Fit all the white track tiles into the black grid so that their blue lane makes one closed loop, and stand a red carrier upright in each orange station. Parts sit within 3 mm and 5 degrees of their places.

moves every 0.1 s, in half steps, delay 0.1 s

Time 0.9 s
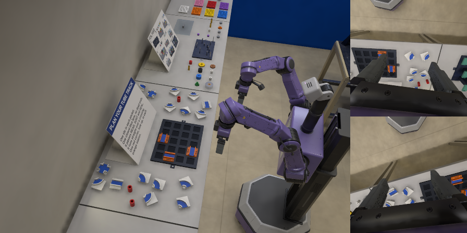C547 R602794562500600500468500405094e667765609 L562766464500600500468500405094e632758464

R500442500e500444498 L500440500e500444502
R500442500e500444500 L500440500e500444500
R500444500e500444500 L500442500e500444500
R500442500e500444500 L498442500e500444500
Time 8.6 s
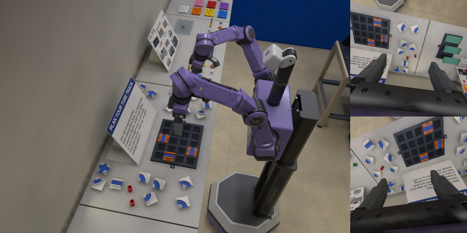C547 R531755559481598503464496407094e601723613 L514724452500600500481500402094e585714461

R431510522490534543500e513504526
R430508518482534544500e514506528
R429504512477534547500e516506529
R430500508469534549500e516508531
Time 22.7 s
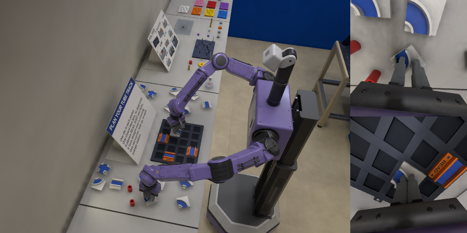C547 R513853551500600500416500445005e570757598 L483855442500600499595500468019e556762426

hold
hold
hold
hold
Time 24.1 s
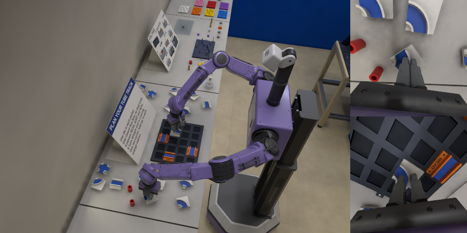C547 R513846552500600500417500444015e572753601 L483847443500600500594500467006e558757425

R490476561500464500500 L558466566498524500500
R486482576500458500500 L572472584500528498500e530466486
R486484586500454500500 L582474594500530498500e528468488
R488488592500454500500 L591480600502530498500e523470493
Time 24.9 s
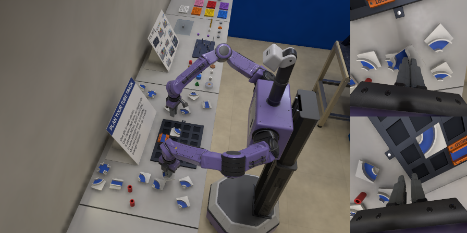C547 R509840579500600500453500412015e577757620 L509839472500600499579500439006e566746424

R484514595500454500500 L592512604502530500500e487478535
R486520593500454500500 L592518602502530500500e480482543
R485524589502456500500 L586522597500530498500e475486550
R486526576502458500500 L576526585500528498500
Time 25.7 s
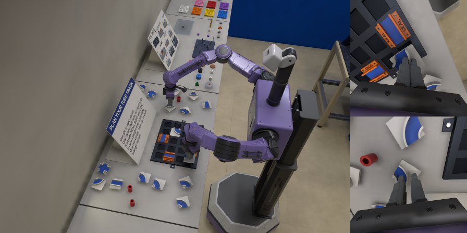C547 R504847605500600500500500400015e580766630 L534845501500600499556500417006e560741438

hold
hold
hold
R498512498500502500500 L498504500
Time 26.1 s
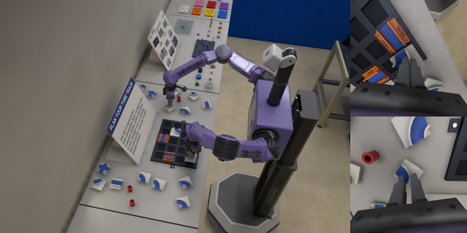C547 R504847605499600500501500400015e581766630 L534845501500600500555500416006e559741438

R498524498500504500500 L498510500
R498532498 L498518500
R498532498 L498526500
R498526500e496520499 L500528500e487516505
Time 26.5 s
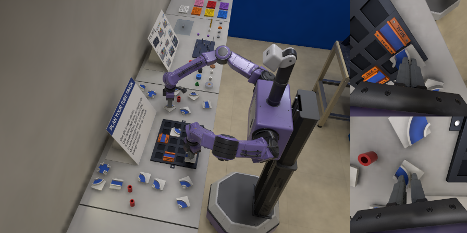C547 R504851605500600500500500400015e579768629 L534847501500600500555500416006e558742439

R500522500 L502528500
L502524500
R502506500 L500522498
hold
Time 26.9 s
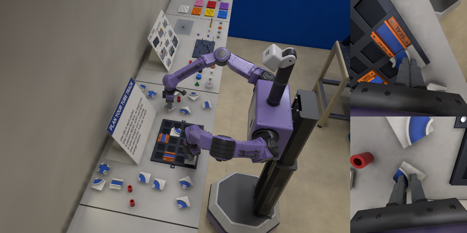C547 R504854605500600500500500400015e579770629 L534852501500600500555500416006e556744440

L500506500
R500500500
R500500500500500498484
hold
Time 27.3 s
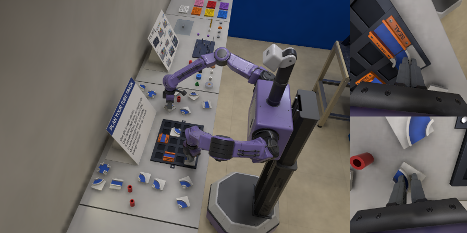C547 R504855605499600500500500400015e579770629 L534853501500600500555500416006e556745440

hold
R500500500
hold
hold
L500502500500500500510
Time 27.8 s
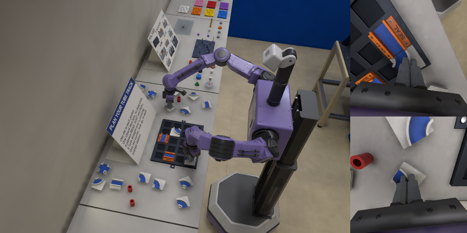C547 R504855605500600500500500400005e579771629 L534853501500600500555500416006e556745440

hold
hold
hold
R500482500 L500482500
R500450500 L500450500
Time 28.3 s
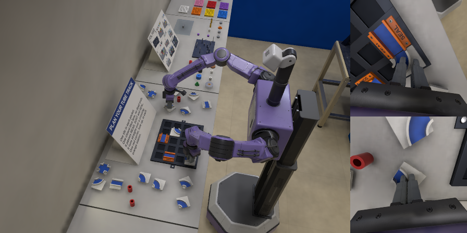C547 R504854605500600500500500400005e579770629 L534853501500600500555500416016e556745440

R504432491500496502500 L499434496500504500500e527478472
R518436476500492500500 L499446486500514500500
R532454455500484500500 L497470474500526500500
R544466432500478498500e514474507 L493486463500534500500
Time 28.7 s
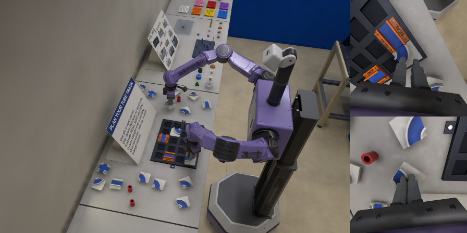C547 R506844602500600500504500400005e581764630 L534844499500600500549500413016e560742435

R553472416500474500500e513474506 L489490453500538500500
R563474404500474500500e508476500 L489492445500540500500
R570478399500474500500 L490492441500542500500
R571482394500474498500 L490496441500542498500
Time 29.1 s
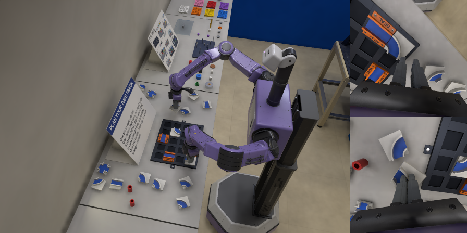C547 R516839586499600500519500402005e583759630 L532842491500600501527501404016e565746425

R569492395500474498500 L490500441498542498500
R569500395500474498500 L488506441498542500500
R569506395500474498500e484488471 L488508441498542500500e529540449
R571510394498474498500e479496467 L488512441500540500500
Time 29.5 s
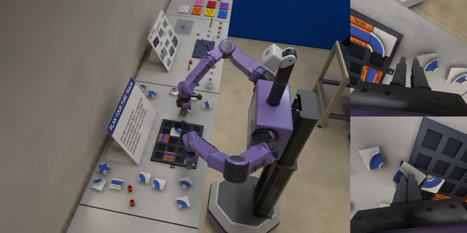C547 R528839568500600501534501406005e582755626 L530843481500600500502500400016e570751416

R569516397498474500500e477500464 L489514443500540500500
R565522404498472500500e475498458 L489516445500540500500
R557524415500474500500e473506456 L491518453498540500500
R546526432500478500500e476508462 L494516460498536500500
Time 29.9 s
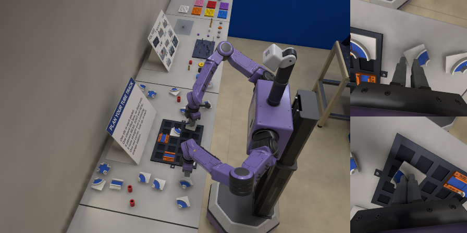C547 R539842552500600500549500413005e577755619 L528845471500600501478501402016e575759408

R531520453500484500500 L497514474498526500500
R518514476
R507504493
hold
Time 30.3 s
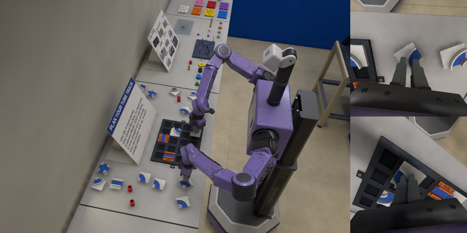C547 R543845545500600500555501416005e575756615 L528847468500600500467500406016e576761406

L500500500500500500500
L500500500
hold
hold
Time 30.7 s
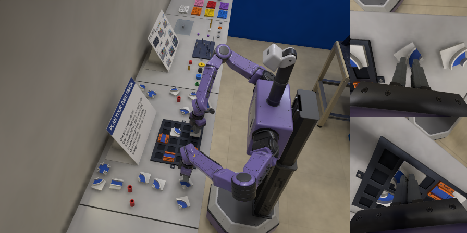C547 R543845546500600500555500416005e575756615 L528847468500600500467500406016e576761406

R500506500500498500500 L500512502
R500512500 L498524502
R500522498 L498532500
R500528498 L498532500
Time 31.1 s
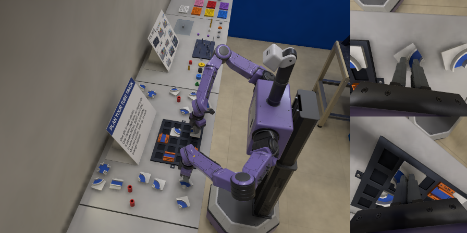C547 R543846545500600500555500417005e575757615 L528850468500600500467500406016e575762407

R500530500 L500526500
R502528502 L500522500
R500524502
R500520500 L500506500
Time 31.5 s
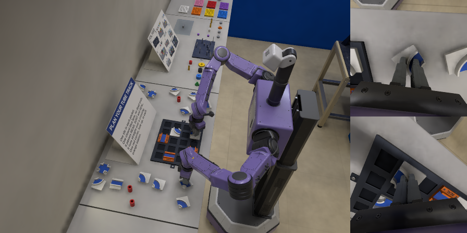C547 R543851545500600500555500417005e573759614 L527854468500600500467500406016e573762408

R500514500
hold
hold
L502500500500502500484
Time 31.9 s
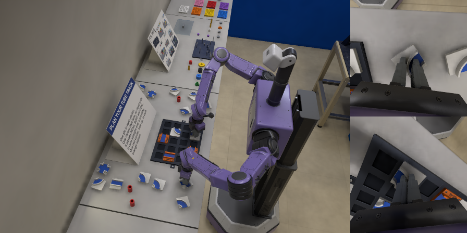C547 R543853545500600500555500417005e573760614 L527855468500600500467500406016e573762408

hold
L500500500
hold
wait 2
R500502500500500498510
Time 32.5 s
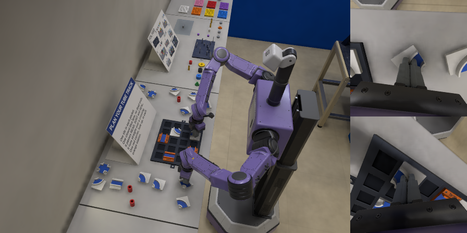C547 R543853545500600500555500417005e573760614 L528855468500600500466500406006e573762408

hold
R500500500
hold
R500480500e506494509 L500482500
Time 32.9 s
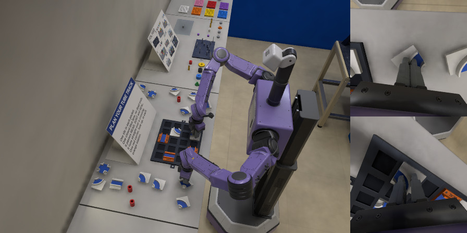C547 R543853545501600500555500417015e573760614 L527855468500600500466500406006e573762408

R500450500e513480512 L500450500
R502434508500494502500 L502432512500494500500
R508442521500486500500 L504436530500488500500
R514462540500476500528 L503456556500480500500
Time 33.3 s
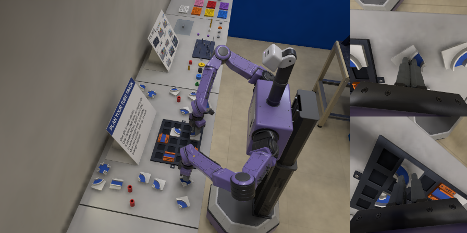C547 R544845546500600500558500419015e576756617 L528846469500600500469500405006e575760408

R516474560500470500500 L502470583500474500500e452448558
R521480575500466500500e545504575 L501478606500468500500e438446579
R525482587500464500500e553510581 L503480620500466500500e437446594
R530484592500462500500e561514584 L505480627502466500500e439448606
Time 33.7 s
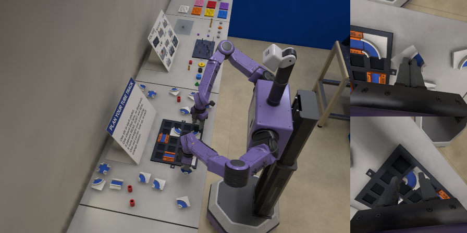C547 R547840558500600500572500431043e583756628 L528841485500600499486499401006e566750420

R531488594500462500500e567516581 L508482631502466500500e444454611
R531492594502462500500e570520576 L506486631502466500500e451462616
R528496592502462498500 L506492631502466500500e458472618
R528500592502462498500 L504496632502466502500e465480621
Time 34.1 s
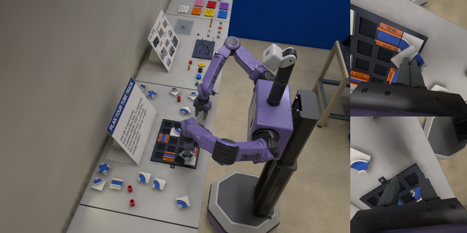C547 R552839574499600500586500449043e595759642 L529839507500600499506499400006e557743440

R528504592502462500500 L506498631502466502500e471486622
R529508594502462500500 L506500631502466502500e477494623
R531512594502462500500 L506506631502466500500e483502622
R531516594500462500500 L504510632502466500500e489512622
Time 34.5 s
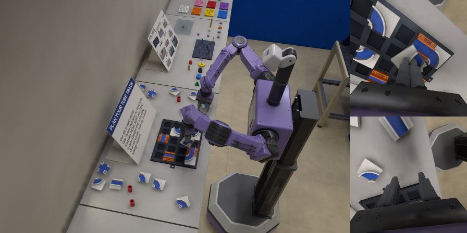C547 R557840590500600500595500470043e610765652 L530839529500600499526499403006e553741461

R528520592500464500500 L504514632502466502500e495518621
R528524590502464500500 L503516628502466502500e501526618
R527526586502464500500 L504520622502466502500e506530611
R525526575502464500500 L502522606502468502500e509532598
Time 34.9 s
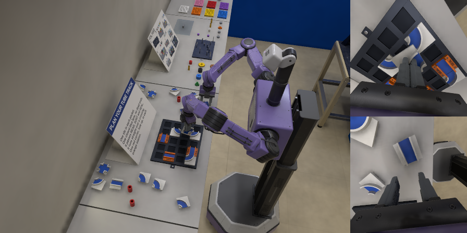C547 R562843605500600499600500492043e626773658 L530842551500600499545499411006e552745482

R520526561502468500500 L503522587502472502500e510532580
R512522542502476500500 L501518559502480502500
L500510531502488500500
hold
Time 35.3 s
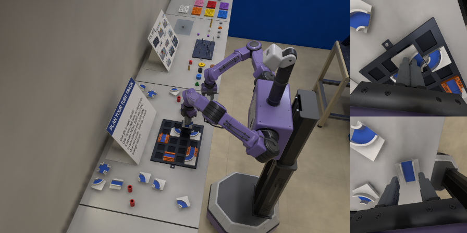C547 R564847614500600500600500507043e634777659 L531845564500600500556500417006e554750493

L498500500
R502500498500500500500
R502500500
hold
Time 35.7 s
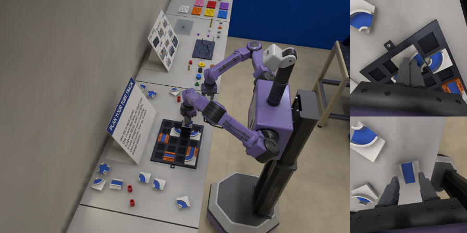C547 R564847614500600500600500508043e634777659 L531845564500600500557500418006e554750493

hold
R500510498 L500504498
R500522498 L498512498
R500532500 L500522498
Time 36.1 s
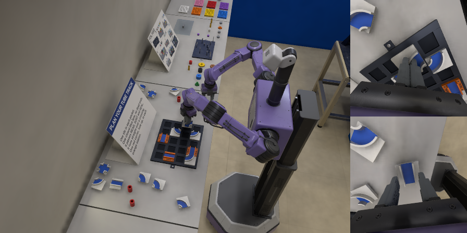C547 R564849614500600500600500508043e633777659 L531846564500600500557500418006e554750494

R498532502 L500528500
R500528500 L500528500500502502500
R500522500 L500528500
L500524498
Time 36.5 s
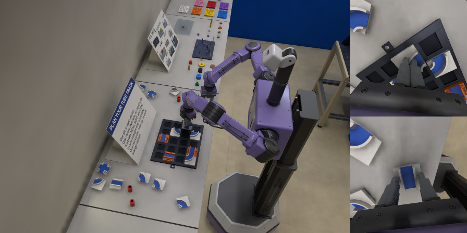C547 R564854614500600500600500508043e632778659 L531850564500600500556500417006e553752495

L500522500500500500500
L500512500
L500506500
hold
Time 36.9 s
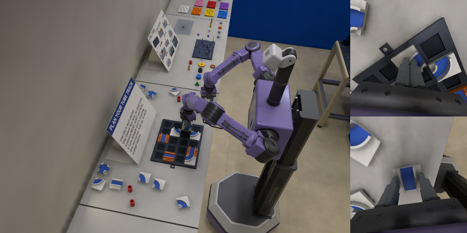C547 R564855614500600500600500508043e632778659 L531853564500600500556500417006e553754496

R502500498500500500460
R500500498500500500460
R500500500500500500466
R500500500
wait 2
L500502500500500500510
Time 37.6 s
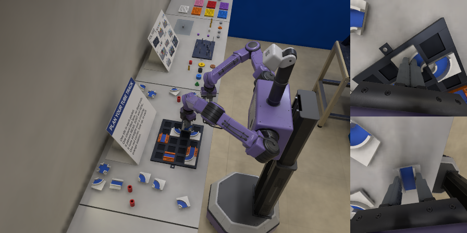C547 R564855614500600500600500508033e632778659 L531853564500600500556500417006e553754496

hold
hold
hold
R500482500 L500480500
R500452500 L500450500e505474485
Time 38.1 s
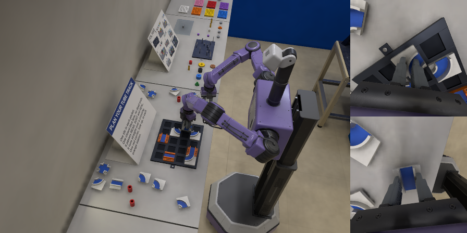C547 R564854614500600500600500508033e632778659 L531853564500600500556500417016e553754496

R496434491500504500500 L496434493500504500500e503468475
R491444477500516500500 L490444480500512500500
R483464454500528498500 L476466462500524500500
R473476434500538498500 L465480448500532500500
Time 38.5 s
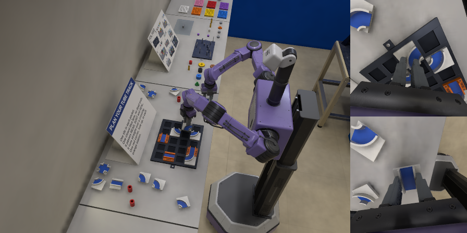C547 R564845612500600500600501503033e631775659 L530844562500600500553501415016e553749491

R465480417500542498500 L454484434500536500500
R461482408500544500500 L450484424498536500500e480502429
R460482402500546500500 L447484419498538500500
R459482398500546502500e397458451 L447486417498538500500
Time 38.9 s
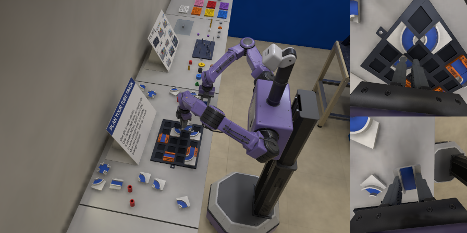C547 R558842598500600500598500478033e614767654 L522841551499600500534500406016e550749479

R459484398500546500500e399460444 L445488417500538500500
R459488396498546500500e404464437 L447492417500538498500
R459490398498546500500e411466432 L447494417500538498500
R459492398498546502500e415470423 L447494417498538500500
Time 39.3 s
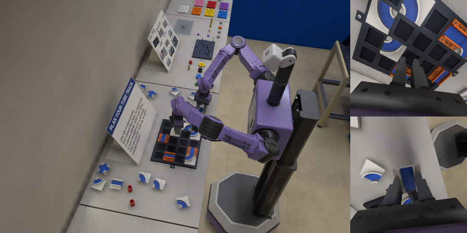C547 R551839581501600501588500452033e597760644 L513839536500600500512500401016e547751466

R459494398498546502500e423472419 L445496417498538500500
R459496398498546500500e428474412 L447498419498536500500
R457496398498546500500e433478409 L447500419500538500500
R457498398498546500500e439484406 L447502417500538500500
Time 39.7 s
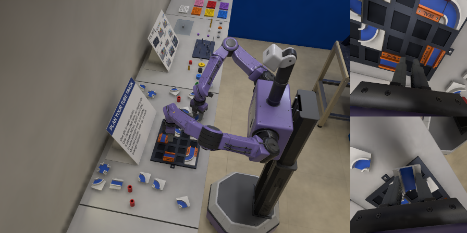C547 R544839564501600500571500430033e584755629 L504839522500600500489500401016e547754455

R457500398498546502500e445488405 L445502417500538500500
R459502398498546502500e450492402 L447506417498536500500
R459504398498546500500e456498399 L447506419498536500500
R458506398500546500500e461504398 L447510419498538500500
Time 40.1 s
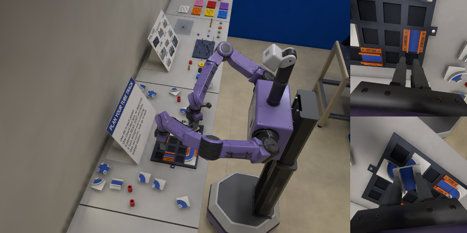C547 R537839546500600500550500413033e575754612 L494839508500600500467500406016e547759447

R458508398500546500500e467508394 L445512417500538500500
R457508398498546502500e473512395 L445514417500538500500
R457512398498546502500e479518394 L447514417500538502500
R457514398498546502500e485526393 L447516419500538502500
